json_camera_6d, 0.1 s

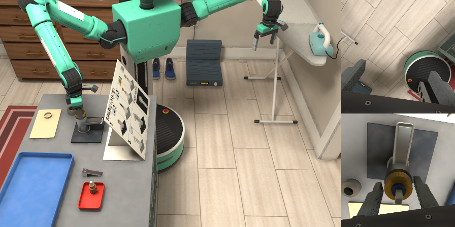R -428 -3 1508, -2 71 70, 30 67 -67, 53. L 489 -363 1683, -1 71 70, -87 35 -36, 110. Base. Camera 1187, 1 -71 -70
{"right": {"position": [-0.428, -0.003, 1.508], "rotation": [0.953, -0.200, 0.226, 0.301, 0.675, -0.674], "gripper": 0.053}, "left": {"position": [0.489, -0.363, 1.683], "rotation": [0.500, 0.614, -0.611, -0.866, 0.346, -0.361], "gripper": 0.110}, "base": [0.000, 0.000, 0.000]}

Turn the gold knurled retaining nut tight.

{"right": {"position": [-0.427, -0.002, 1.508], "rotation": [0.766, -0.448, 0.461, 0.643, 0.546, -0.537], "gripper": 0.053}, "left": {"position": [0.489, -0.363, 1.683], "rotation": [0.500, 0.614, -0.611, -0.866, 0.346, -0.360], "gripper": 0.110}, "base": [0.000, 0.000, 0.000]}
